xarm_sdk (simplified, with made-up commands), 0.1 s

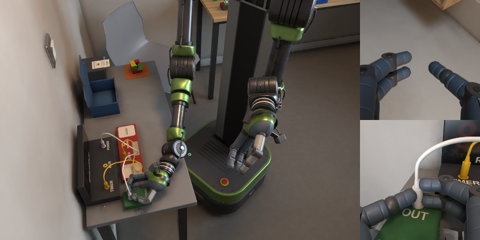R 705 104 45, 96 -26 -10, -25 -97 4, 3, tips 0 -12 126, 12 7 130, -12 8 130. L 543 407 362, 85 20 -49, 26 65 71, 23, tips 0 20 145, 12 -19 147, -12 -19 147. Base. Camera 929 609 979, -47 -49 -73, -71 70 -2
right.set_servo_cartesian([704.9, 104.1, 45.1, 157.7, -83.7, 7.6])
right.set_gripper_position(19)
right.move_thumb(0.0, -12.2, 126.1)
right.move_index(11.5, 7.2, 130.5)
right.move_middle(-11.5, 8.2, 130.1)
left.set_servo_cartesian([542.6, 406.9, 362.4, 124.3, 30.4, 122.1])
left.set_gripper_position(152)
left.move_thumb(0.0, 20.2, 145.4)
left.move_index(11.5, -19.4, 146.8)
left.move_middle(-11.5, -19.4, 146.8)
base.move(0.0, 0.0, 0.0)

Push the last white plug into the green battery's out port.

right.set_servo_cartesian([705.2, 103.6, 45.0, 158.2, -83.7, 7.1])
right.set_gripper_position(0)
right.move_thumb(0.0, -8.7, 124.6)
right.move_index(11.5, 3.2, 129.0)
right.move_middle(-11.5, 5.2, 128.6)
left.set_servo_cartesian([542.8, 406.8, 362.1, 124.3, 30.4, 122.1])
left.move_thumb(0.0, 20.3, 145.2)
left.move_index(11.5, -19.3, 146.1)
left.move_middle(-11.5, -19.3, 146.1)
